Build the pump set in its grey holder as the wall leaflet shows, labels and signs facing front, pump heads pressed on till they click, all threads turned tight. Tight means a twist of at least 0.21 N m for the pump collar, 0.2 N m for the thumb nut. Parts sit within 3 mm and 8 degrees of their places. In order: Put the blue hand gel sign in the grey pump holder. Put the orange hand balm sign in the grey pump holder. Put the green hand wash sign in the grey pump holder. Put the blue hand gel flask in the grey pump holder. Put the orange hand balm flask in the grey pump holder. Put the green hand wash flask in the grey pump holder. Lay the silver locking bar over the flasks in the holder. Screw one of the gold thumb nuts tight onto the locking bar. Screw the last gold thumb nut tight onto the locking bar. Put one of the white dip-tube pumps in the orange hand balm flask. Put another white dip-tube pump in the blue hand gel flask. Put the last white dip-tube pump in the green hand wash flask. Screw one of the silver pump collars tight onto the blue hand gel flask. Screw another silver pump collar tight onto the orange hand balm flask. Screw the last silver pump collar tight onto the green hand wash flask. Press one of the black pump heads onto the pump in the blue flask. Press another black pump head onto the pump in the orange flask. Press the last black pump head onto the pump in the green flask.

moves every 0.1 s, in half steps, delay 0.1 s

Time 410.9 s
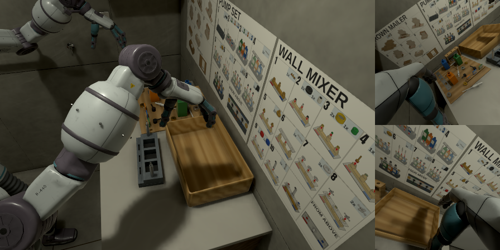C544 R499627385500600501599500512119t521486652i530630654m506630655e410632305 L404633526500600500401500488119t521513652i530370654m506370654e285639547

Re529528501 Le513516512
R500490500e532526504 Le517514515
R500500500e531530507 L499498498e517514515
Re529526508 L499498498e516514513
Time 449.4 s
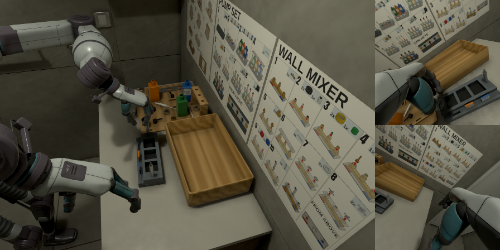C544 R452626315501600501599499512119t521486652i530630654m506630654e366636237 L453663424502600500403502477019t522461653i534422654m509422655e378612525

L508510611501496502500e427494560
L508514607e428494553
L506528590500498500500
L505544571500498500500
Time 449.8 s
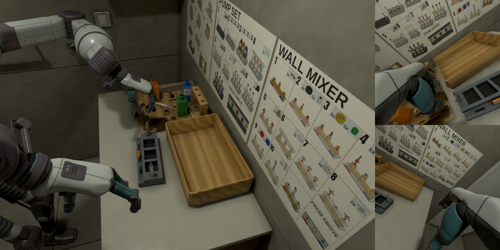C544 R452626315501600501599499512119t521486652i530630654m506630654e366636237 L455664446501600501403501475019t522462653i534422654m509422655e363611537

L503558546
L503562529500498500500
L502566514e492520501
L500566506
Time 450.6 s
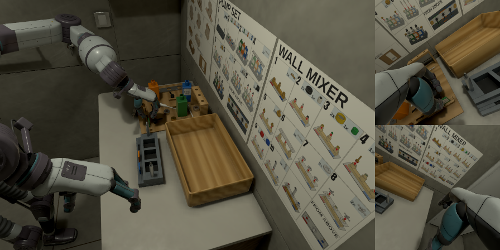C544 R452626315501600501599499512119t521486652i530630654m506630654e366636237 L456687458501600501403501474019t522462653i534422654m509422655e355619541

hold
hold
hold
L500512500
L501522502
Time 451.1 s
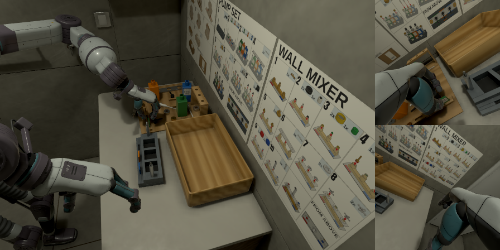C544 R452626315501600501599499512119t521486652i530630654m506630654e366636237 L456688458501600501403501474019t522462653i534422654m509422655e355619541

L501526502
L500524500
L500522500
L500518500
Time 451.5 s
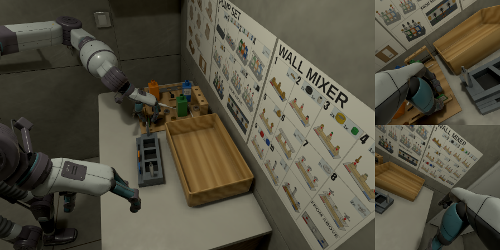C544 R452626315501600501599499512119t521486652i530630654m506630654e366636237 L456692458501600501403501474019t522462653i534422654m509422655e354621540

L500510500
hold
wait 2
Lt500496500i500503500m500504500
Lt500494500i500505500m500506500
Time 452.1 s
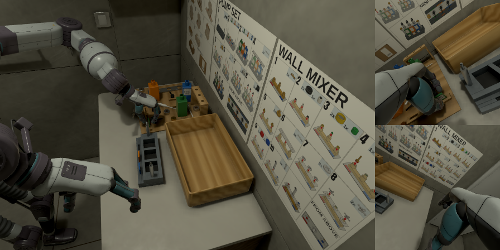C544 R452626315501600501599499512119t521486652i530630654m506630654e366636237 L456694458501600501403501474019t522462653i534422655m509422655e354622540

hold
Lt500495500i500505500m500506500
Lt500495500i500505500m500506500
Lt500495500i500505500m500506500
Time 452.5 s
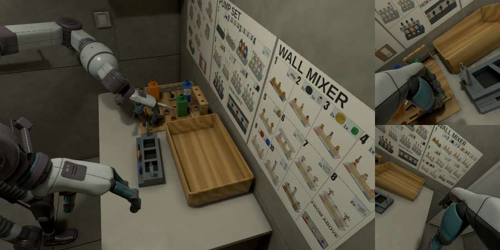C544 R452626315501600501599499512119t521486652i530630654m506630654e366636237 L456694458501600501403501474006t522455653i534428655m509429655e354622540

Lt500495500i500505500m500505500
Lt500496498i499502499m499503498
Lt501487495i499505498m499507496
Lt502478491i498509496m499510494
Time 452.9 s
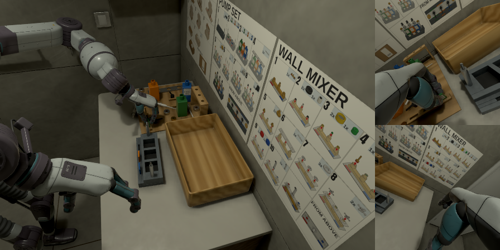C544 R452626315501600501599499512119t521486652i530630654m506630654e366636237 L456694458501600501403501474002t522454654i534431655m509432655e354622540

Lt503476491i498510496m499511494
Lt502477491i498511496m498512494
hold
hold
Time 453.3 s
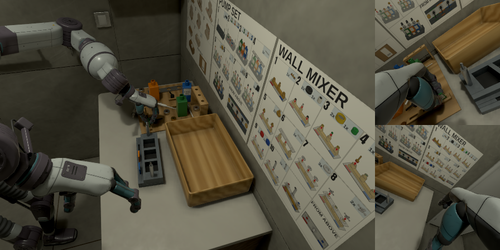C544 R452626315501600501599499512119t521486652i530630654m506630654e366636237 L456694458501600501403501474000t522452653i534432654m509433655e354622540

L500486500e504486500
L500466500
L500440500
L499424496
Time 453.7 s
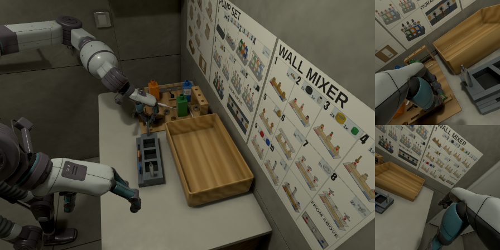C544 R452626315501600501599499512119t521486652i530630654m506630654e366636237 L456690458501600501403501474000t521452653i534432654m508433655e354619541

L497406488
L496400474e518458497
L492412447501504502500
L488434423501506502500
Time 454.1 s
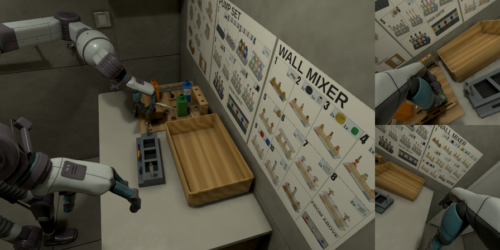C544 R452626315501600501599499512119t521486652i530630654m506630654e366636237 L455671455502600500403502474000t521452653i534432654m508433655e358612540

L484460401501508502500
L483476395501508502500e567496452
L483492395501508502500e567500447
L485504403502506499500e563506447
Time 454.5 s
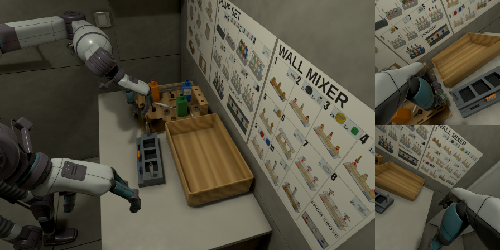C544 R452626315501600501599499512119t521486652i530630654m506630654e366636237 L452663435501600501402501479000t521452653i534432654m508433655e371611531

L486526424500506500500
L489544446
L495560472
L497568486e504532490
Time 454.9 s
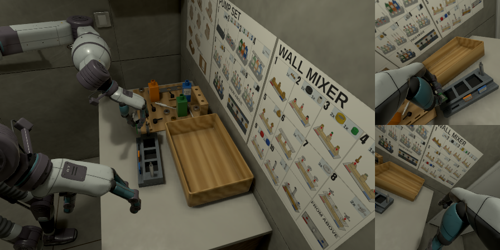C544 R452626314501600501599499512119t521486652i530630654m506630654e366636237 L449669420501600501402501482000t521452653i534432654m508433655e378617524

L499568496e498530494
L500566500e495530498
L501554502e493526499
L498540501
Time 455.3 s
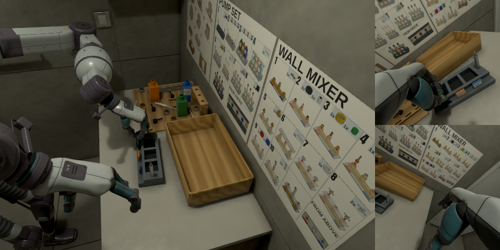C544 R452626315501600501599499512119t521486652i530630654m506630654e366636237 L449681419501600501402501482000t521452653i534432654m508433655e378621523

L500518500
hold
hold
L500500500
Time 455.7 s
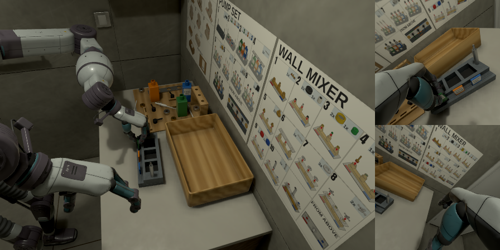C544 R452626315501600501599499512119t521486652i530630654m506630654e366636237 L449687419501600501402501483000t521452653i534432654m508433655e377624523

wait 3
L500502500501502497500
L498506501500504496500
L498510501500506494500
L498510501i497511495
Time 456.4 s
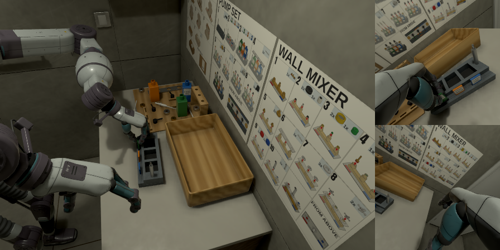C544 R452626315501600501599499512119t521486652i530630654m506630654e366636237 L449687420503600501401503484000t521452653i534432654m508433655e376625523

L498510501
L500510500
L500510500
L500500500
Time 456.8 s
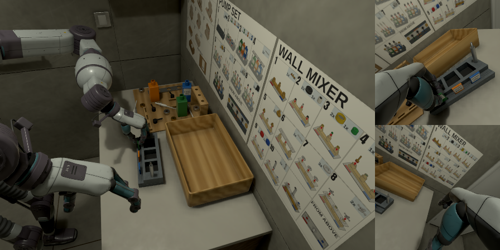C544 R452626315501600501599499512119t521486652i530630654m506630654e366636237 L449689420504600501401504486000t521452653i533432654m508433654e375626524

hold
hold
hold
hold
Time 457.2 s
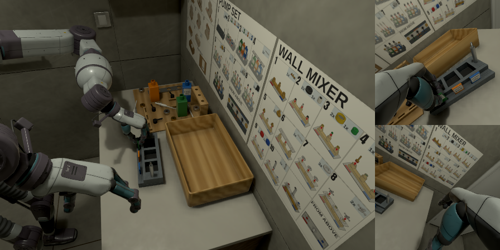C544 R452626315501600501599499512119t521486652i530630654m506630654e366636237 L449689420504600501401504486000t521452653i533432654m508433655e375626524

hold
hold
hold
L499502498
hold
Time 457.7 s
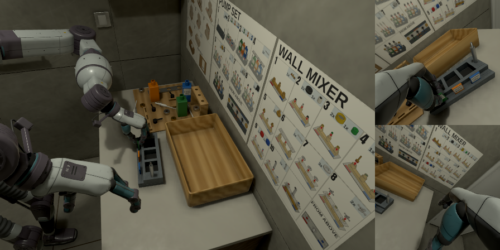C544 R452626315501600501599499512119t521486652i530630654m506630654e366636237 L449689420504600501401504486000t521452653i533432654m508433655e375626524

L497502499
L497502499
hold
L500504500
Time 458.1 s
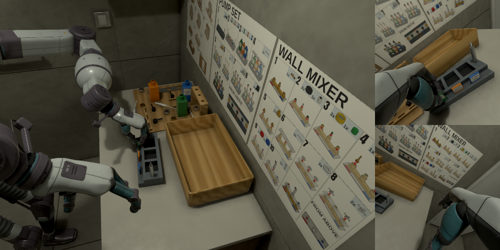C544 R452626315501600501599499512119t521486652i530630654m506630654e366636237 L449689419504600501401504486000t521452653i533432654m508433654e375626524

L500506500
L501508502
L501510502
L501512502
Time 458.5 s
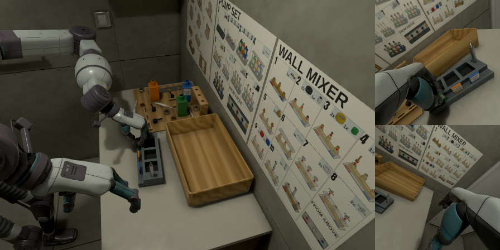C544 R452626315501600501599499512119t521486652i530630654m506630654e366636237 L449689419504600501401505486000t521452653i533432654m508433654e375626524

L501500502
L501500502
hold
Lt502478492
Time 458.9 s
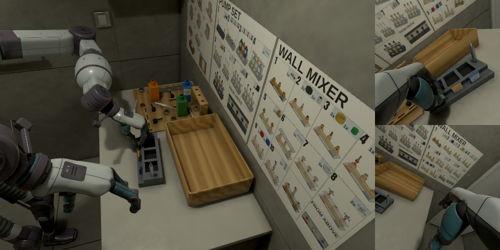C544 R452626315501600501599499512119t521486652i530630654m506630654e366636237 L449689419504600501401504486000t521452653i533432654m508433655e375626524

hold
hold
hold
L500502500500498500500
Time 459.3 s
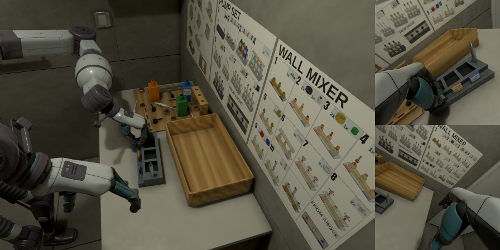C544 R452626315501600501599499512119t521486652i530630654m506630654e366636237 L449689419504600501401504486000t521452653i533432654m508433655e375626524

L501504502500496500500
L500502500500502500500
L500500500500508500500
L500500500500508500500
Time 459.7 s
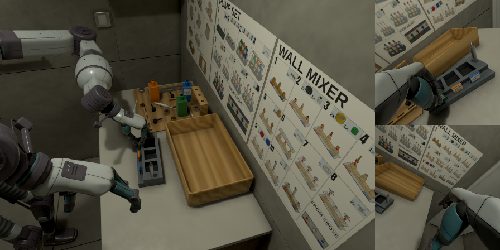C544 R452626315501600501599499512119t521486652i530630654m506630654e366636237 L449689419504600501401504487000t521452653i533432654m508433655e375626524

L498502501
L498502501500496500500
L500502500500490500500
L501504497500494500500
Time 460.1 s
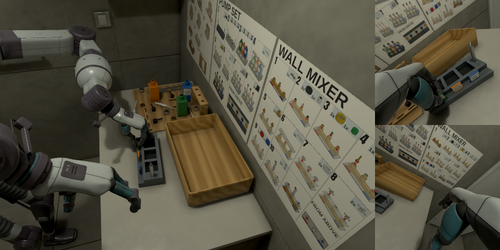C544 R452626315501600501599499512119t521486652i530630654m506630654e366636237 L449690420504600500401504485000t521452653i533432654m508433655e375627524

L502504499500500500500
L501504502
L501504502500502500500
hold
